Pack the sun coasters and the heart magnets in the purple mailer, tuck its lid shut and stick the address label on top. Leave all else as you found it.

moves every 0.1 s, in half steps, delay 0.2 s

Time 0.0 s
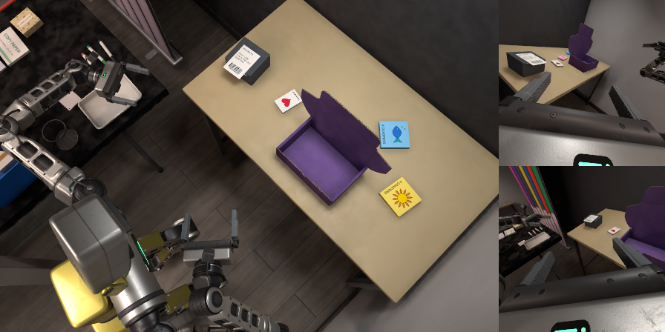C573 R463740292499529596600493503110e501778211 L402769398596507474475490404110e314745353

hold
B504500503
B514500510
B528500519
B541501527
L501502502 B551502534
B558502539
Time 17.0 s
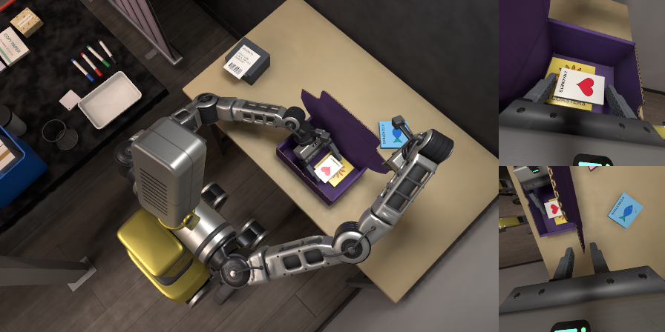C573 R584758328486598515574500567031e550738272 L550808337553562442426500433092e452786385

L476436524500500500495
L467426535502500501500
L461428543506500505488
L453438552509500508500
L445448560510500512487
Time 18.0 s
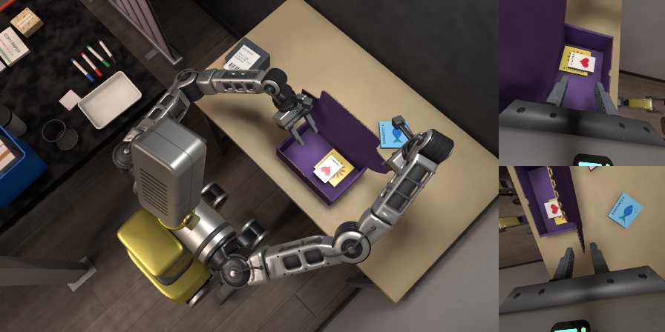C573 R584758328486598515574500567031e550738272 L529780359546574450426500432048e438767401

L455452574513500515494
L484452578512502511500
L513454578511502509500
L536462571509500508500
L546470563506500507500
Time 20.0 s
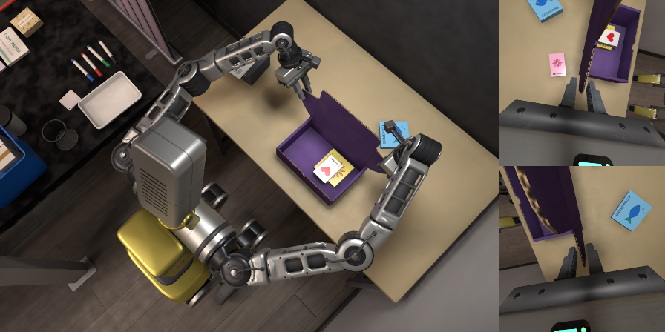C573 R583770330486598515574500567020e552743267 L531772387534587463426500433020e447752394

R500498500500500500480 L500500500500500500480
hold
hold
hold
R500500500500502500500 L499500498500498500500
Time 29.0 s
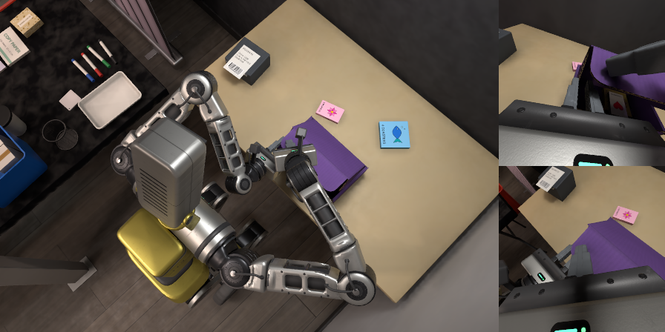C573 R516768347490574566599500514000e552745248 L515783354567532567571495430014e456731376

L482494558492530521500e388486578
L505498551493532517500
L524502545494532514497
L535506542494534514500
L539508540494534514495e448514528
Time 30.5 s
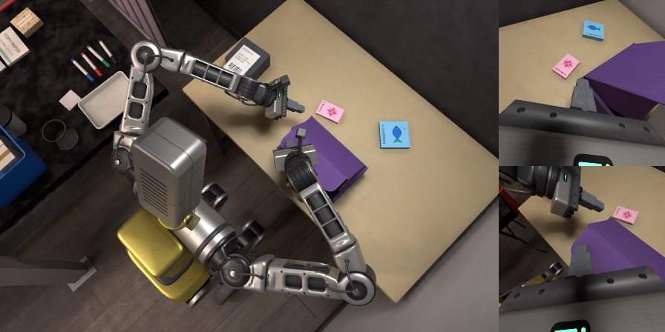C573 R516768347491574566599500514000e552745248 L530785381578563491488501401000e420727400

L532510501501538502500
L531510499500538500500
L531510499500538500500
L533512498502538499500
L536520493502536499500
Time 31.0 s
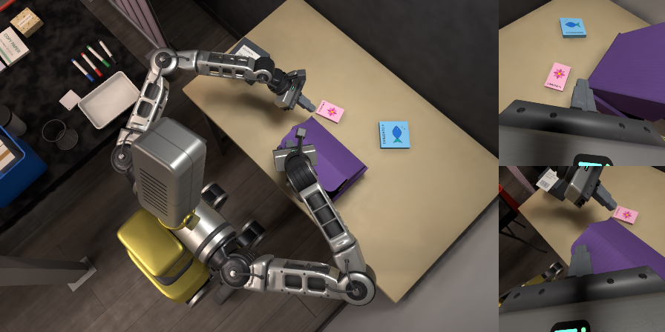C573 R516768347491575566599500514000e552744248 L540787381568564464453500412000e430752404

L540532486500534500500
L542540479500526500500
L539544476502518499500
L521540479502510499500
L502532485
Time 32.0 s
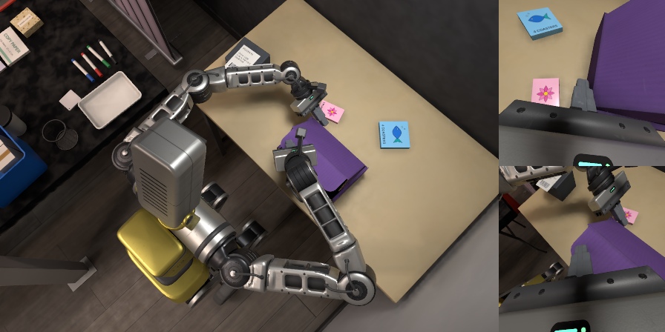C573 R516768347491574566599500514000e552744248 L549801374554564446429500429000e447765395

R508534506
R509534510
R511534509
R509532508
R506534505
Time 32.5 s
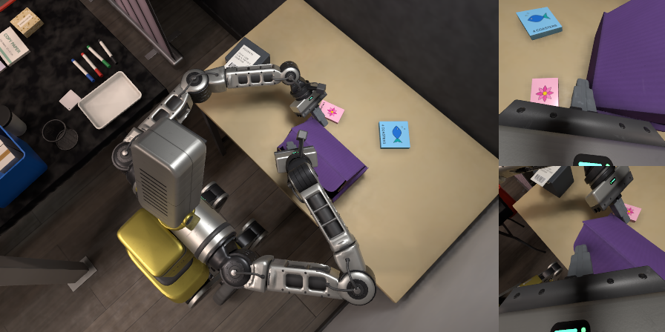C573 R517776349490574566599500515000e553748248 L549801374554564446430500429000e447765395

R501534502
R499536498
R497536497
R497536497
R499534496
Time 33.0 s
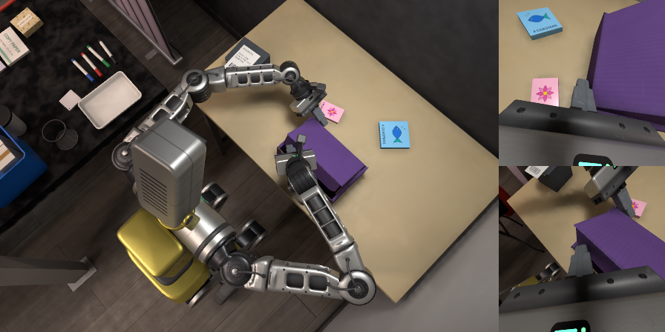C573 R517783348490574566599500515000e553751248 L549801374554564446430500429000e447765395

R499532496
R499534496
R499534496e501506496
R499524498
hold
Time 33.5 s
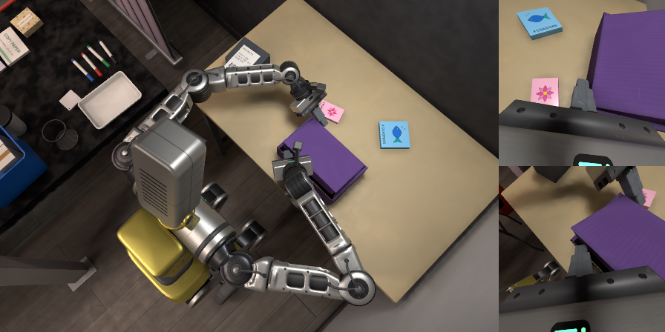C573 R515792347490574566599500515000e554755246 L549801374554564446430500429000e447765395

hold
R493498492
R482486482 L497496503
R485448484 L485468525502498501500
R497416489 L471442550508496500510
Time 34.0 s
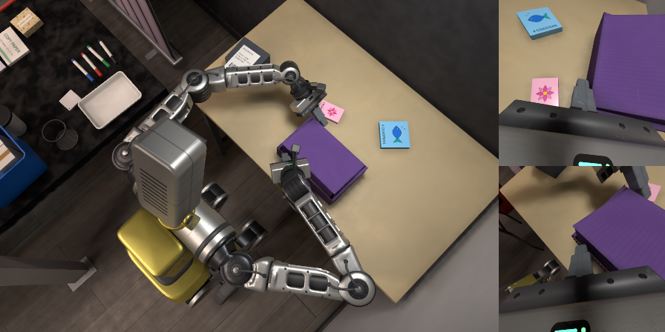C573 R513793345490575566599500515000e553755246 L549801374554564446429500429000e447765395

R533428490502500501500 L457462553519492501507
R570458489504498501500 L448504543528488504508
R594484486504496501500 L446526537533484505500e436458532
R600500487504496501500 L446530535533484505503
R596512486504496501500 L443528534533484507500
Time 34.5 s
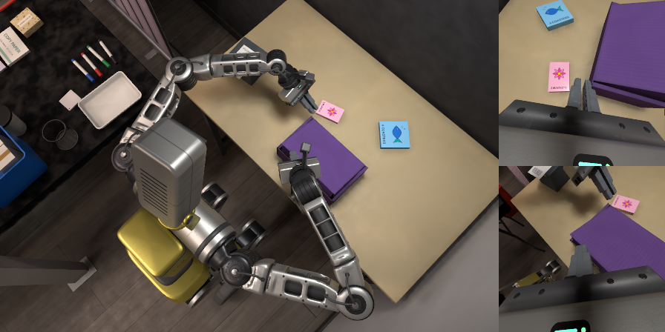C573 R522778341490573567599500515000e552752239 L538795385557573462435511425006e437757402

R583522485504498501500 L441526534533484507504
R546532486 L439520535533484505500
R507540488 L438516535533484505500
R489538491 L436510536535484506500
R489536493 L434506537535484506505
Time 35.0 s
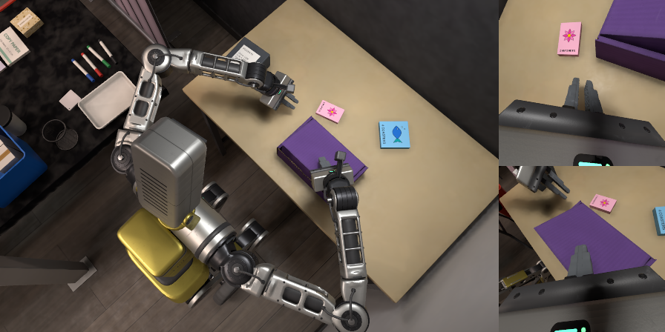C573 R541783338487571570598500517000e549757229 L523802394557582495446533422012e422745406

R491536492 L432502537533484505500
R492538494 L430500538533484505503e463468494
R493536496 L429494534533484507500
R495534497 L426488533533484507503
R498522499 L424484531535484506500e459502504
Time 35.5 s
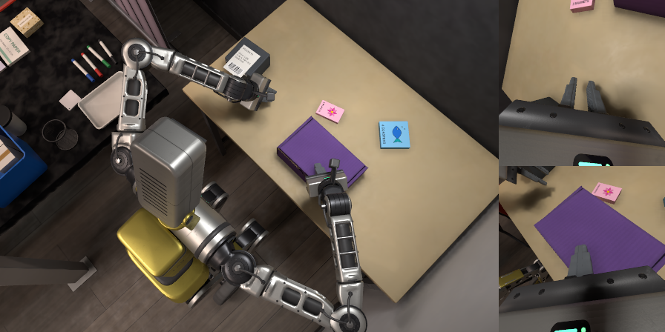C573 R538793336488571570598500517000e547760226 L504803404551581530455555429020e411735405

R499506498 L423482529535484504500e459506504
R503484497 L423478527533484505500e461506501
R513462494 L420472524533482507505e461512503
R544456487 L416470521535482506500e463512503
R575470478 L421472522533484507500e466506500
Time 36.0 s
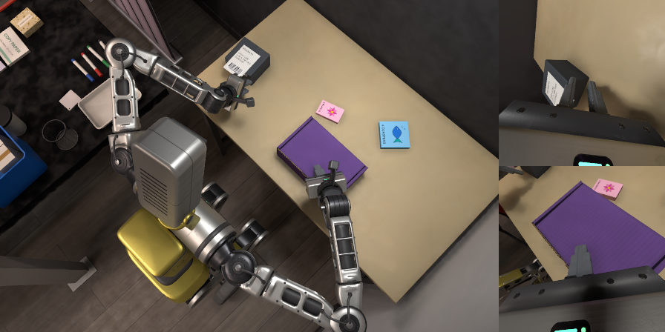C573 R539793335488571570598500517000e547761225 L483797412541568561462573443028e399734405

R589482471 L438490523529486506500e478516504
R583488471 L455510524522488504500e490530509
R553494482 L475514516513492502500e500524508
L492504507505498503503e499512504
R502500499 L500500500501500502500e502502501
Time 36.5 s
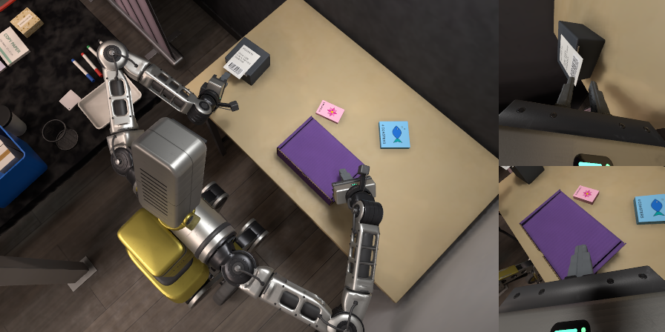C573 R558787329487571569598500517000e545760222 L466794418530550581466585460028e391740407

hold
hold
hold
L513502515
L525506528
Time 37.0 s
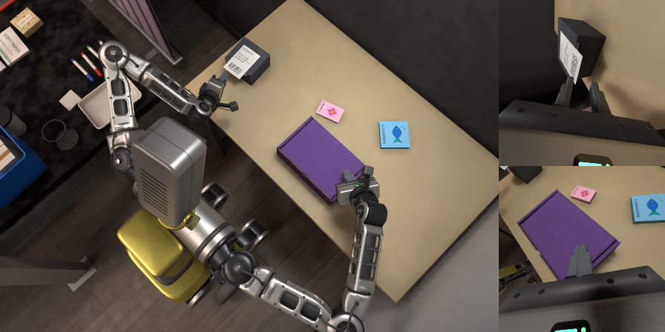C573 R559787329488571569598500517000e545760222 L466794418530550581465585460031e392740407

L528506531
L525502528
L522500525
L519500521500500500484
L512492511
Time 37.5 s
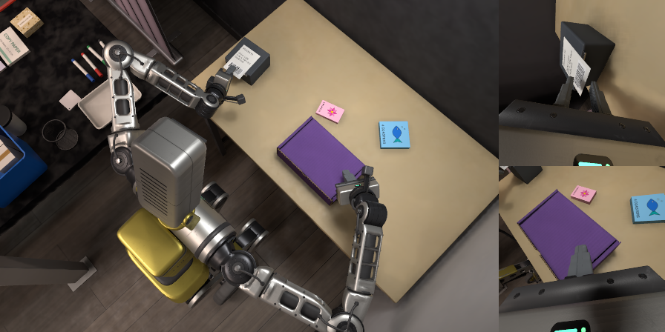C573 R559787329488571569598500517000e545760222 L472795425529550581465585460031e394740407

L503486503500500500469
L500486500
L498494499
hold
L498496499
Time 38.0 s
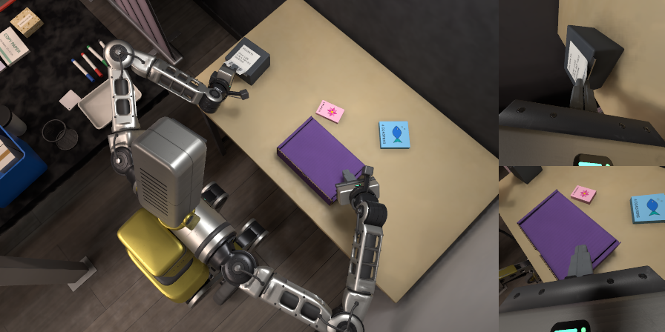C573 R559787329488571569598500517000e545760222 L474793427529550581465585460000e395740407

L501476502
L504454505e489476491
L504442507e488472489
L509436508e488474489
L516434499500506500500e490474488
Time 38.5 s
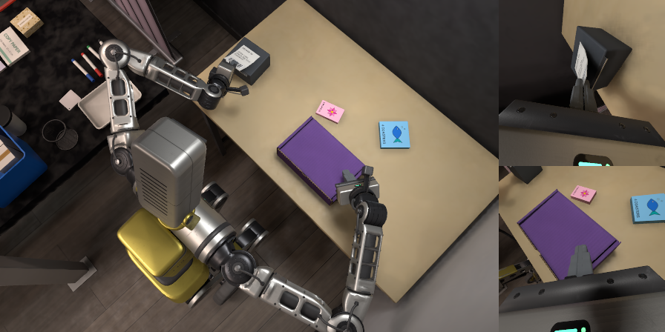C573 R559786329488571569598500517000e545760222 L475784428529550581465585460000e393736406

L525436486500512500500
L536458468500522500500
L548484452500532500500
L554498442500536500500
L553502440500536500500e515494500
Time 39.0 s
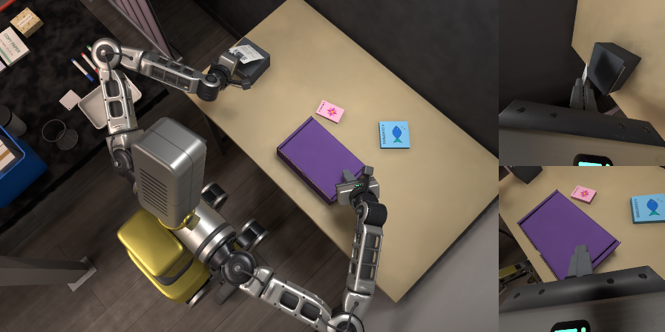C573 R559786329488571569598500517000e545760222 L481772424539551577460585464000e392731404

L553502440500536500500e515494500
L551502441499536498500e515496500
L551504439499536498500e515500502
L551502439500538500500e517500501
L551502439500538500500e519500501
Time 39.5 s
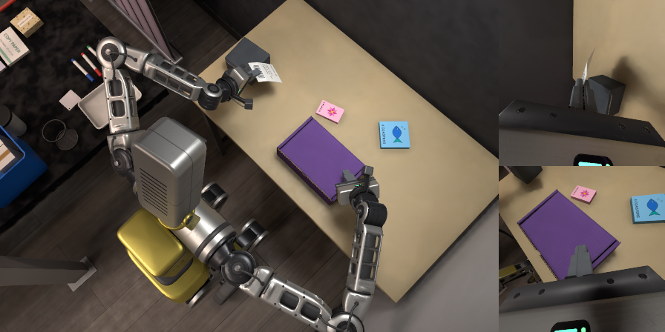C573 R559786329488571569598500517000e545760222 L496772407563550559451585480000e396730404

L551502439500536500500e523500499
L548502438500536500500e525500499
L548502438500536500500e525500501
L548502438499536498500e529500500
L548502438499536498500
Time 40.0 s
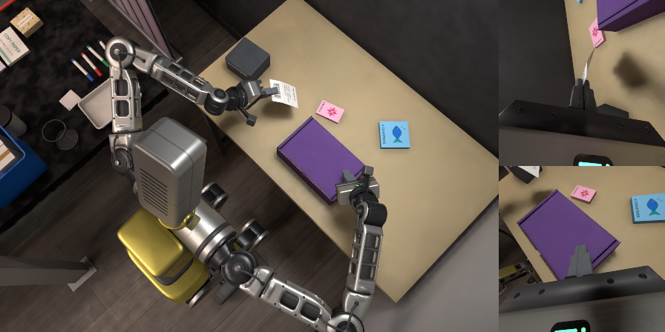C573 R559787329488571569599500517000e545760222 L509773390579551535447585498000e403729403

L546502436500536500500
L546502438500536500500
L546502438498536501500e537494491
L546502438498536501500e540488486
L544500437500536500500e542484481
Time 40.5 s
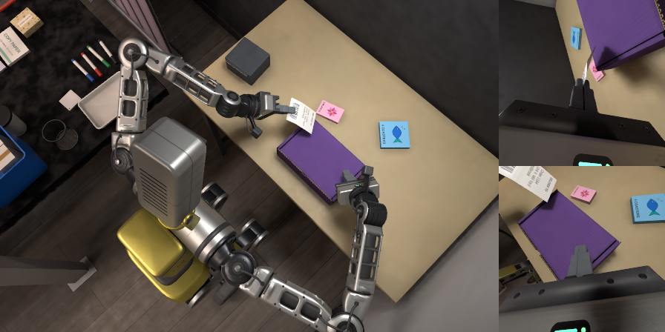C573 R559787329488571569598500517000e545760222 L523773373586551507449585515000e412730403

L542502437500536500500e544478474
L538502445500532500500e543472468
L532502453500528500500
L529500458499526498500e536482475
L531500457499524498500e538528501
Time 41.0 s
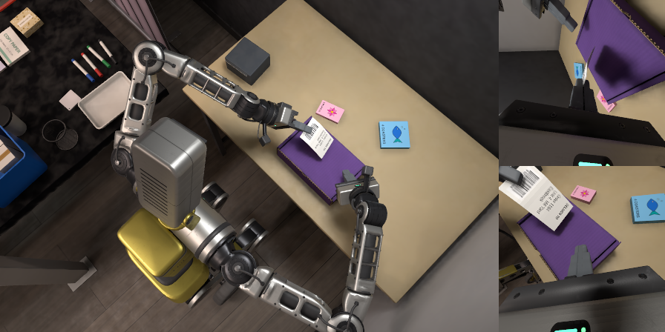C573 R559787329488571569599500517000e545760222 L534774357583551479456584531000e424724397

L532502455500526500500e539572524
L525502463500522500500
L511500480500512500500
hold
hold
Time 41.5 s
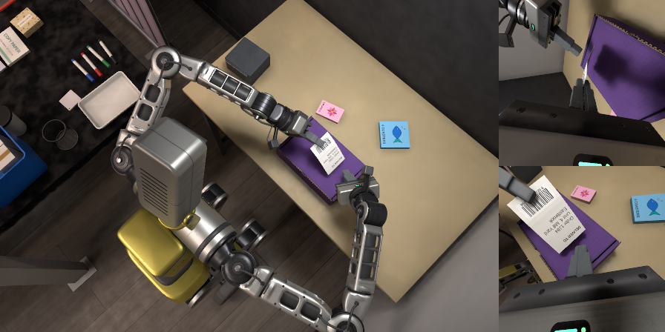C573 R559787329488571569598500517000e545760222 L541774346577550462464585539000e434732397

hold
L497524503
R495502506 L495544506
R472508531500498500500e510494518 L494548508
R449516553e517490537 L492540509
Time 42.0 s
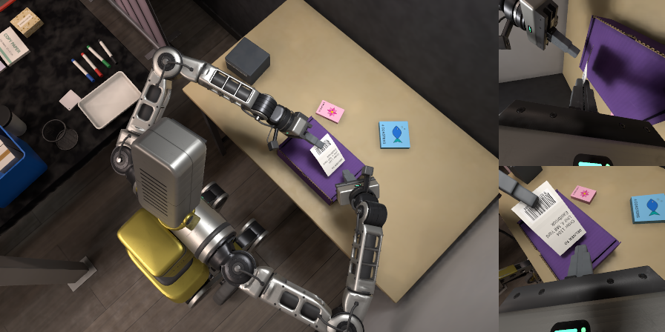C573 R559786329488571570599500517000e545760222 L541778347577551461464585539000e434734397

R456530547 L489538512
R475540526 L489538512
R490536509 L491536511
R499526502 L492534509500500500515
R502514499 L495520506
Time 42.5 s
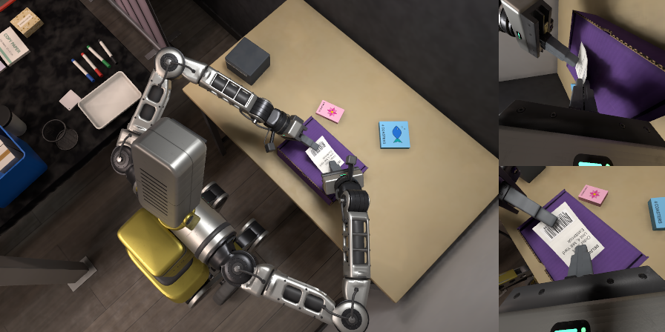C573 R550794338487571569598500518000e548759228 L539788349577551461464585539000e434737398

L498504501
hold
L499498502
L489498514
L478496525
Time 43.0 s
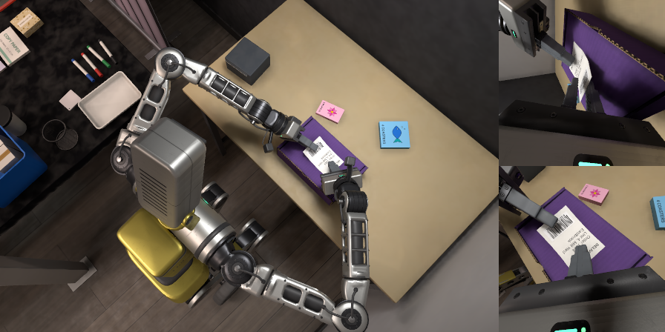C573 R550795338487570570598500518000e548760228 L538792350577550461464585539015e434738399

L474496531
R502508499 L472492531500500500522
R502498499 L463468536500492500500
R497486503 L452444542500486500540e434442501
R473484529 L446430541500482500521e424438496
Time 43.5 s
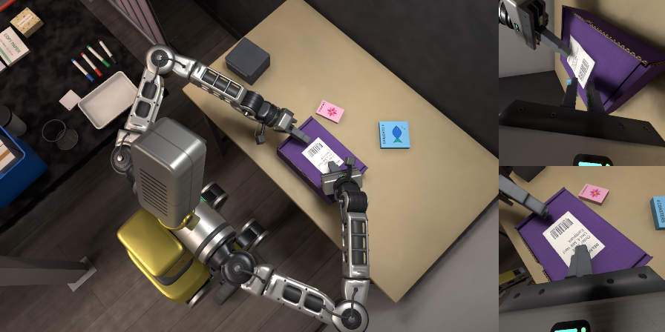C573 R550795338487570570598500518000e548760228 L531790357578551462464585539033e425743404

R451492552 L442432544500482500523e419452495
R462512541 L445434546500482500500
R488524514 L449438540501482502500
R502520499 L469460522
R502508499 L490486507
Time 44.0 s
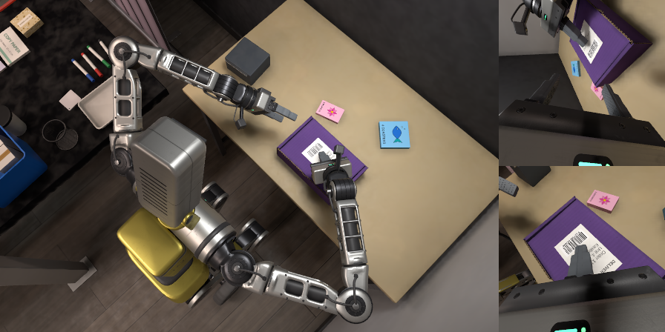C573 R542795346487571569598500518000e551759236 L516771369583550476458585532080e405729403

R502498499 L501502502498500501500
R497486503
R475484528
R454494549
R465512538
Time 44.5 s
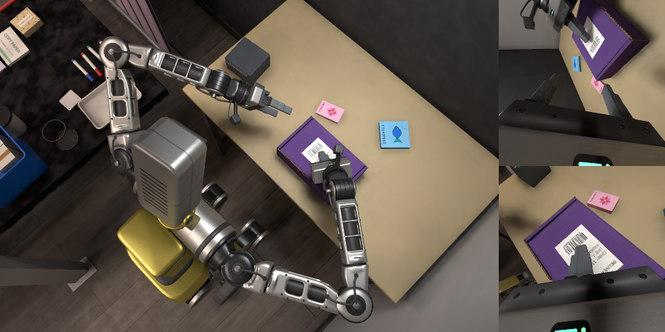C573 R542793347487571570598500518000e551759236 L513768371583551478457585531080e399729403

R489524514
R500518500
hold
hold
hold
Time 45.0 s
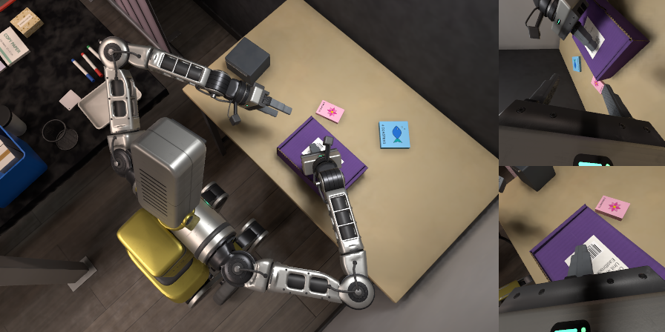C573 R536795353487570570598500518000e553759243 L513768371583550478457585531080e399728403

R503486497
R508460491498502501519
R524442476500506500500
R541444456500508500539
R552450445500510500500
R556452442500510500540
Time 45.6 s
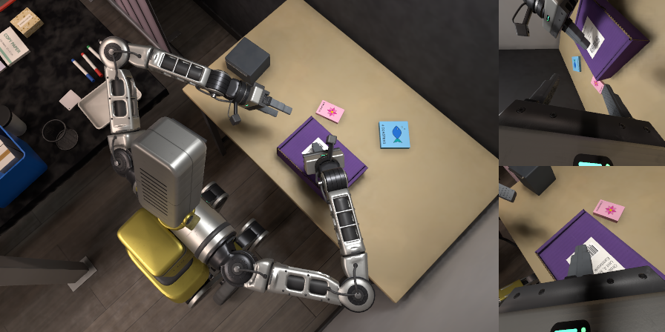C573 R540786350489571570599500515000e552756238 L513768371583551478457585531080e399729403

R557452441500512500540
R557454441500512500540
R556454442500512500540
R552458445500510500500
R533474465498506501500
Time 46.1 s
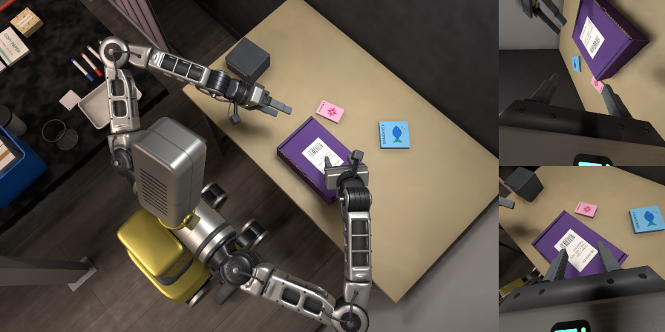C573 R553774335496570571600500506068e548756227 L513768371583551478457585531080e399729403

R511492488
hold
hold
hold
hold
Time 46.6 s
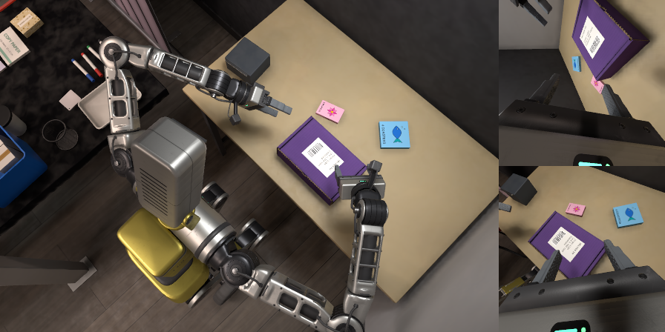C573 R561768328499571571600500501080e546756223 L513768371583551478457585531080e399729403

hold
hold
hold
hold
hold
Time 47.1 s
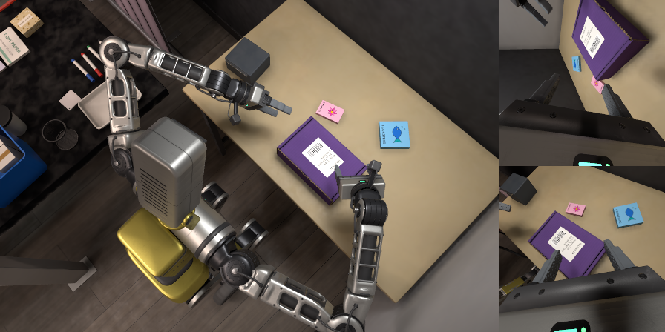C573 R560769328499571570600500501080e546756223 L513768371583551478457585531080e399728403

hold
hold
hold
hold
hold
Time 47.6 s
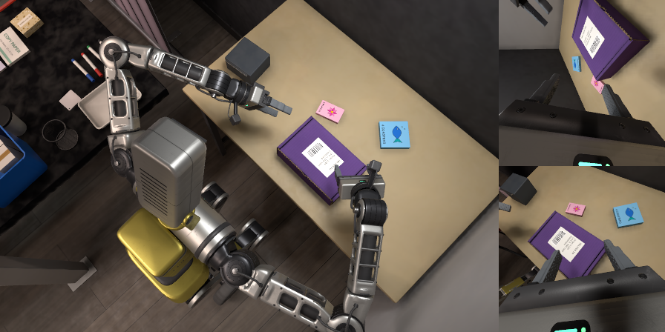C573 R560769328499571570600500501080e546756223 L513768371583551478457585531080e399728403

done
